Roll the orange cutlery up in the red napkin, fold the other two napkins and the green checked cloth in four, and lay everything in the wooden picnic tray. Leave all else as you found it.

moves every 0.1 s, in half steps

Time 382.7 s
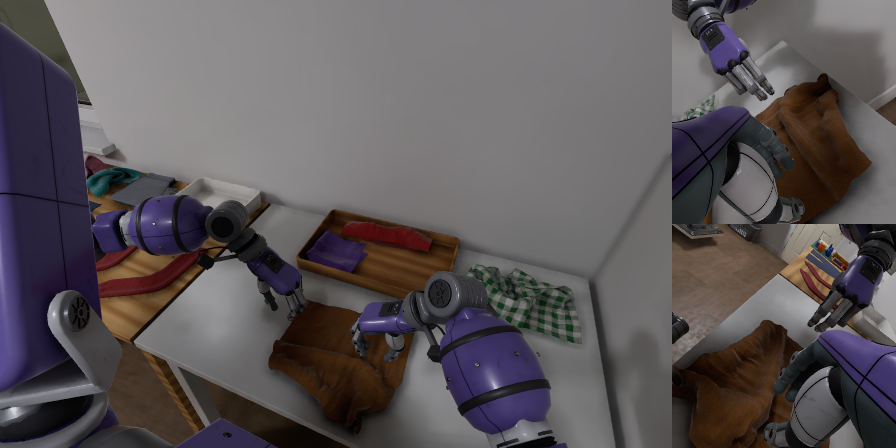C536 R512645346497600501409497541031t515524624i523569625m506570626r490540566e544611266 L465644371500600499409501542030t515476625i524431625m506431625r490460567e370598377

R537500552499500498500 L530506541e535498505
R538502554498500496500 L529506542e535500505
R535504553 L528508540
R530510546501500497500 L525512535
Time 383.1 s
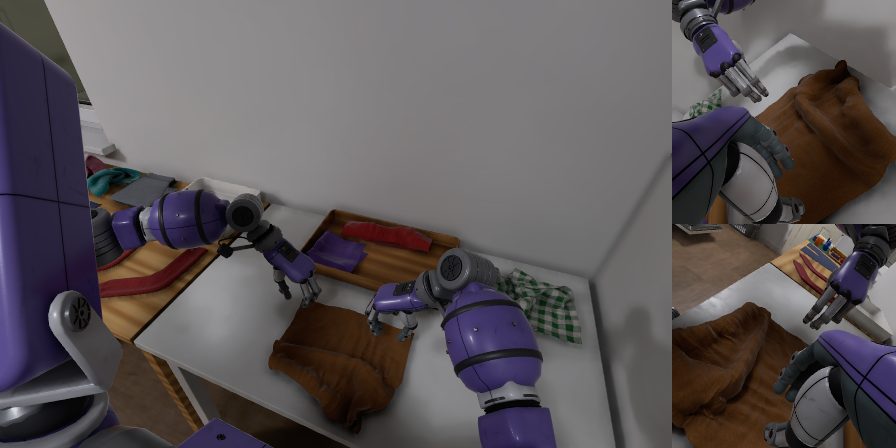C536 R519646356498600500409498541031t515524624i523569625m506570626r490540566e542612278 L471646379500600499409501542030t515476625i524431625m506431625r490460567e378598378

R527516539 L521518530
R522524532 L517526525
R516530528 L513532521
R514534522 L511534517
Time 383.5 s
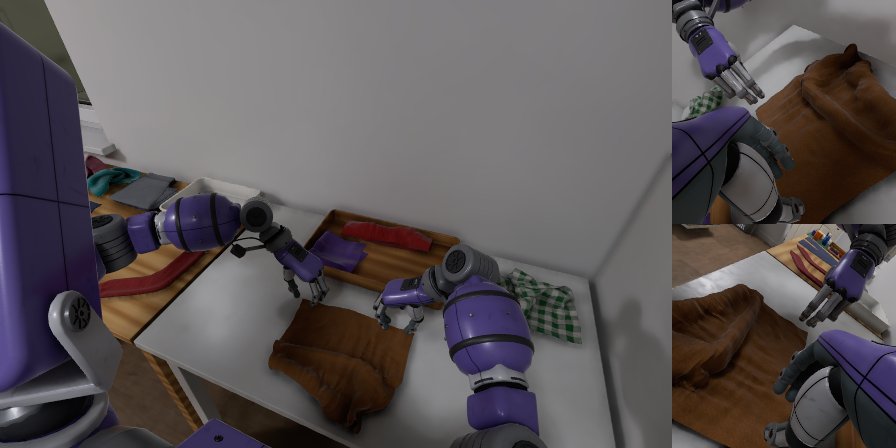C536 R524652364499600500409499541031t515524624i523569625m506570626r490540566e540614285 L475652385500600499409501542030t515476625i524431625m506431625r490460567e383601377

R512534519499500498500 L511534515
R509532516 L509530511
R507524512 L506524510
R506516508 L505516507
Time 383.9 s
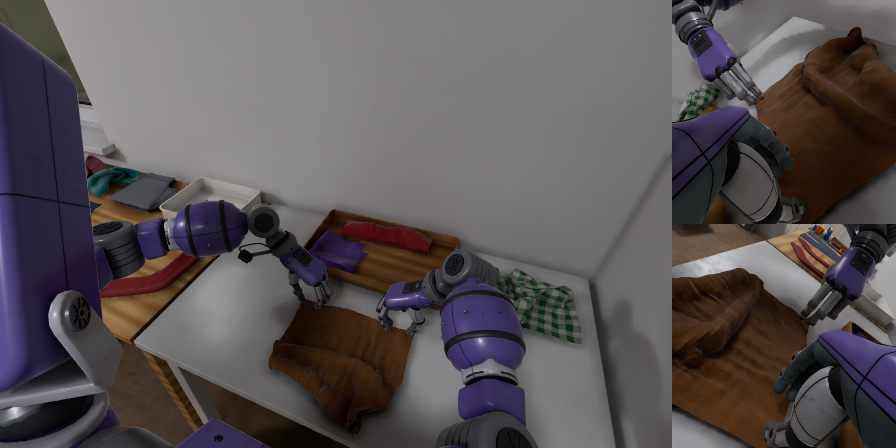C536 R526658367499600500409499541031t515524624i523569625m506570626r490540566e537615289 L477658387501600500409501542030t515476625i524431625m506431625r490460567e386605376

R504510505 L502510504
R502504504 L501504502
L500502500
hold
hold
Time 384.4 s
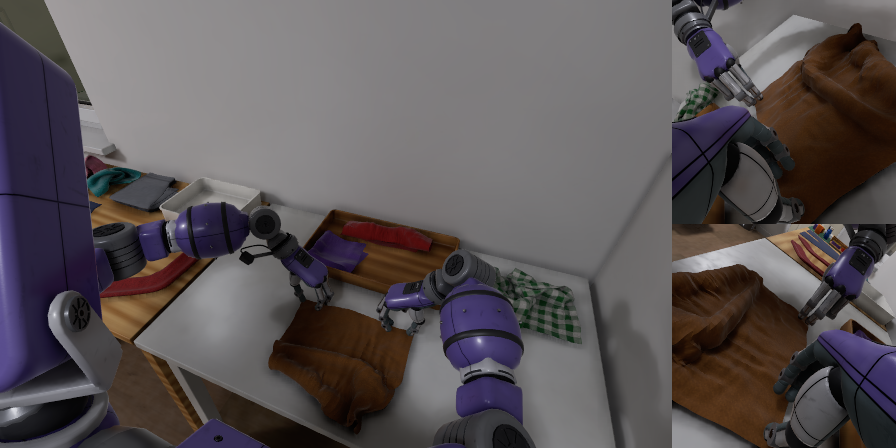C536 R527659367499600500409499541031t515524624i523569625m506570626r490540566e537616290 L477659388501600500409501542030t515476625i524431625m506431625r490460567e387605376

hold
R500502500 L498502501
R500506500 L500506500
R498508501 L500508500
R498510501 L500510500
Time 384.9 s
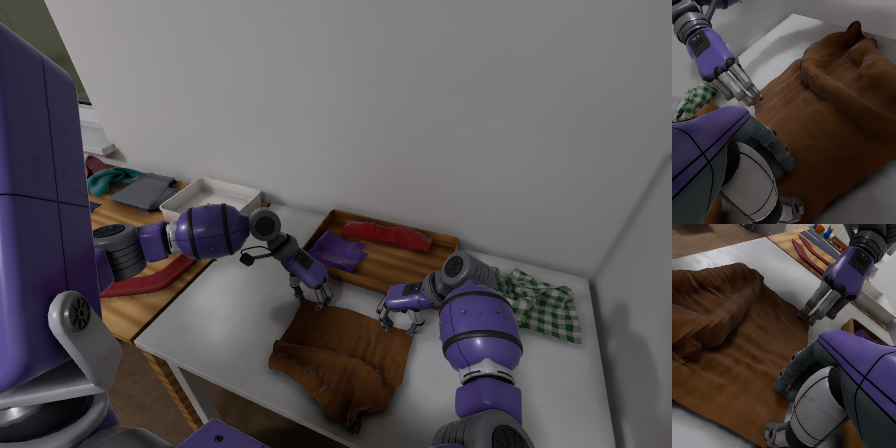C536 R526660367499600500409499541031t515524624i523569625m506570626r490540566e537616290 L477660388501600500409501542030t515476625i524431625m506431625r490460567e387606376

R498512501 L500512500
R498512501 L500510500
R498510501 L500508500
R498506501 L500506500
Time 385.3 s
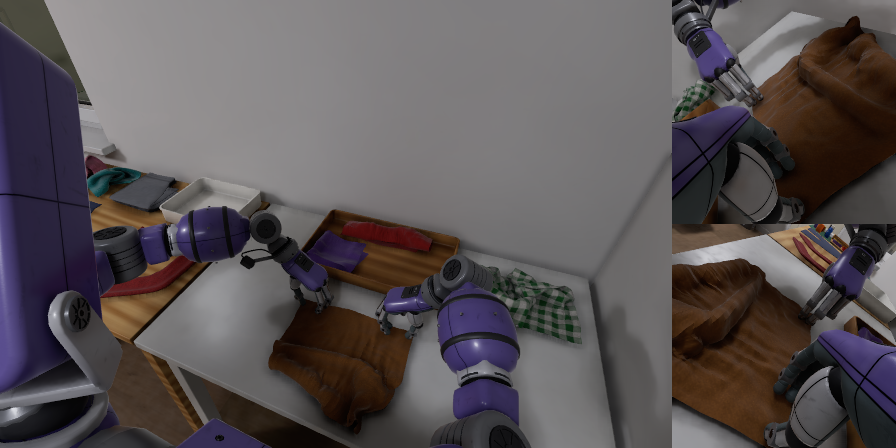C536 R526662368499600500409499541031t515524624i523569625m506570626r490540566e536617290 L477662388501600500409501542030t515476625i524431625m506431625r490460567e387607376

L500504500
R500502500
hold
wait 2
L500502500
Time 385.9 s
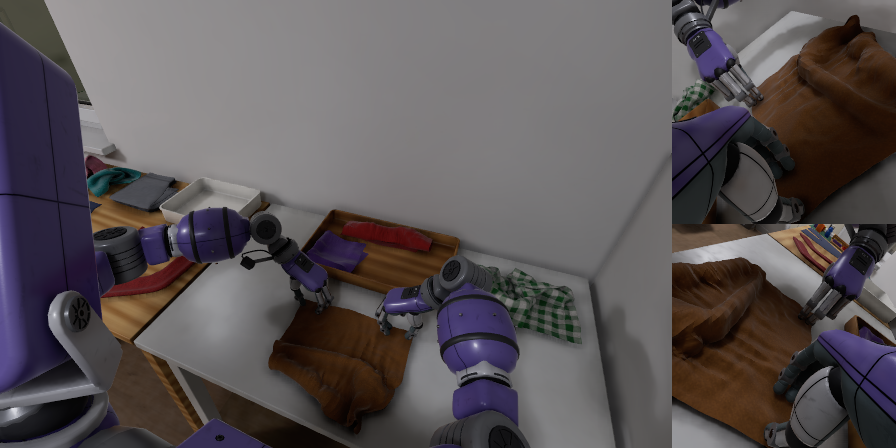C536 R526662368499600500409499541031t515524624i523569625m506570626r490540566e536617290 L477662388501600500409501542030t515476625i524431625m506431625r490460567e387607376

R500502500 L500504500
R500504500 L500506500
R500506500 L500506500e503496501
R500506500 L500506500
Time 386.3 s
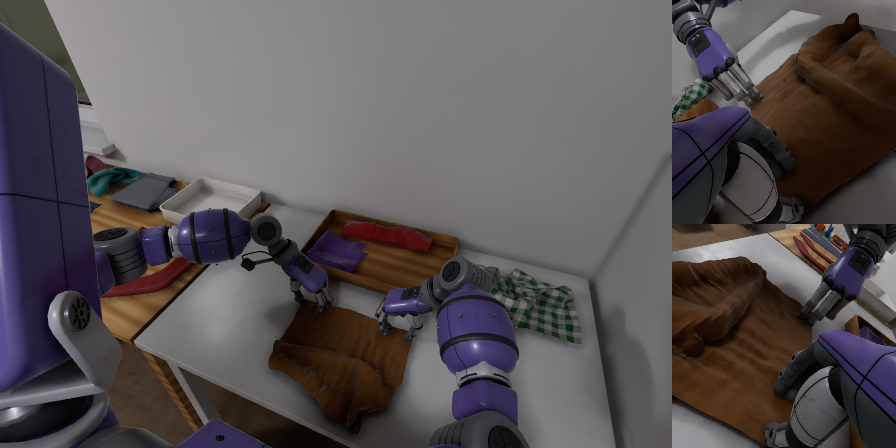C536 R526663368499600500409499541031t515524624i523569625m506570626r490540566e536618290 L477663388501600500409501542030t515476625i524431625m506431625r490460567e387607376

R500504500 L500504500m500499500
hold
Rt500501500 L500506500
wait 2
R498502501t500503500i500497500m500497500 L502504499t500496500i500503500m500503500
R494502502t500505500i500495500m500495500 L506504498t500494500i500505500m500505500
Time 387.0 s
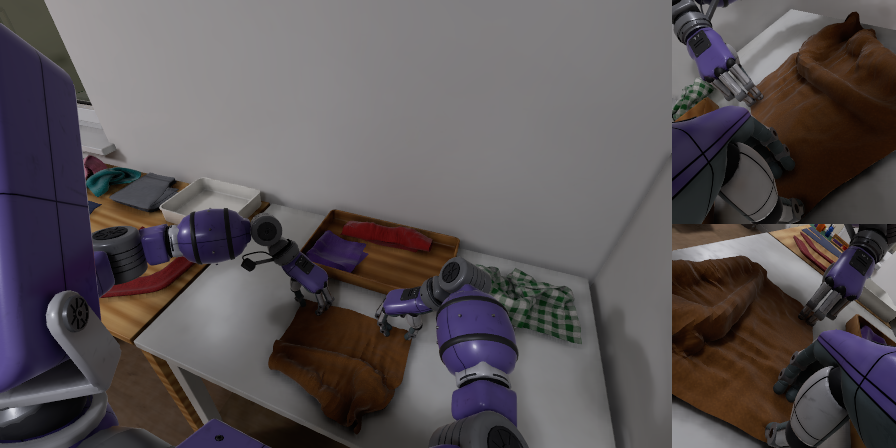C536 R526663368499600500409500541030t515524624i523569625m506569625r490540566e536618290 L477663388501600500409501542030t515476625i524431625m506431625r490460567e388607376

R493502503i500495500m500495500 L507504497i500505500m500505500
R494502502t500504500i500494500m500495500 L505506496t500494500i500505500m500505500
R494502502t500504500i500495500m500495500 L505506496t500494500i500505500m500505500
R494502502t500504500i500494500m500495500 L507506495t500493499i500505500m500505500
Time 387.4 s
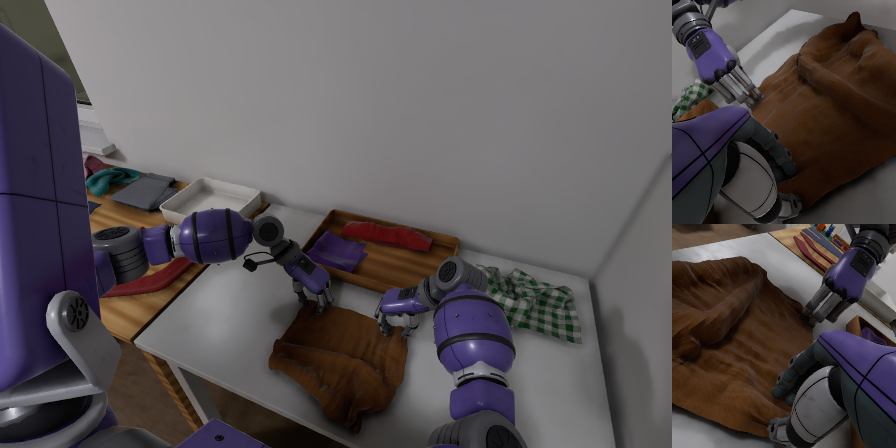C536 R524663368500600500409500541017t515530624i523561626m506562625r490540566e535618290 L478663387501600500409500542018t515471625i524438625m506438625r490460567e389607376

R495502504t500504500i500494500m500495500 L507506497t500492499i500505500m500505500
R495502504t500505500i500494500m500495500 L506506498t500493499i500505500m500505500
R494502502t500505500i500494500m500495500 L506504498t500494500i500505500m500505500
R494502502t500505500i500493500m500495500 L506504498t500495500i500506500m500505500
